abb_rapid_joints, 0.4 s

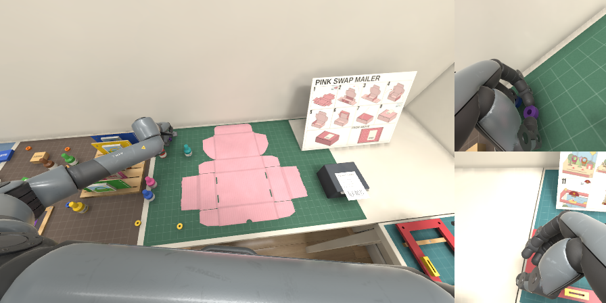R joints -47 25 51 129 55 -69 75, 251 -601 168, 58 37 -72, 10 -92 -39, 21, tips 17 28 124, 25 65 125, 6 66 125, -13 40 66. L joints 23 59 -52 96 22 -49 67, 596 310 4, -1 0 -100, -98 -18 1, 5, tips 17 -30 107, 25 -59 109, 6 -44 67, -13 -41 59. Torso joints 698. Base. Head 4 56. Camera 121 5 640, 56 4 -83, 7 -100 0
T_ROB_R: MoveAbsJ [-47.2,24.9,50.7,129.0,55.5,-69.5,75.5], vmax, fine, tool0;
T_ROB_R: g_MoveTo 21.4;
T_ROB_R: Set_thumb [16.7,27.8,123.9];
T_ROB_R: Set_index [25.2,65.2,124.7];
T_ROB_R: Set_middle [5.6,66.2,125.1];
T_ROB_R: Set_ring [-13.1,40.3,66.4];
T_ROB_L: MoveAbsJ [23.4,58.8,-51.7,95.9,22.3,-49.3,66.9], vmax, fine, tool0;
T_ROB_L: g_MoveTo 5.0;
T_ROB_L: Set_thumb [16.6,-29.8,107.4];
T_ROB_L: Set_index [25.0,-59.0,108.6];
T_ROB_L: Set_middle [5.6,-43.6,66.6];
T_ROB_L: Set_ring [-13.3,-41.1,59.1];
Set_torso [697.6];
Set_base [0.0,0.0,0.0];
Set_head [3.9,56.0];

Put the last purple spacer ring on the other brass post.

T_ROB_R: MoveAbsJ [-47.2,24.9,50.7,129.0,55.4,-69.4,75.4], vmax, fine, tool0;
T_ROB_R: g_MoveTo 21.3;
T_ROB_R: Set_thumb [16.8,27.9,123.9];
T_ROB_R: Set_index [25.5,65.5,124.6];
T_ROB_R: Set_ring [-13.3,40.3,66.5];
T_ROB_L: MoveAbsJ [26.3,67.1,-48.3,106.9,30.9,-56.3,65.7], vmax, fine, tool0;
T_ROB_L: g_MoveTo 0.0;
T_ROB_L: Set_thumb [17.3,-33.0,106.6];
T_ROB_L: Set_index [25.1,-55.5,107.0];
T_ROB_L: Set_middle [5.6,-44.6,64.6];
T_ROB_L: Set_ring [-13.2,-41.3,58.9];
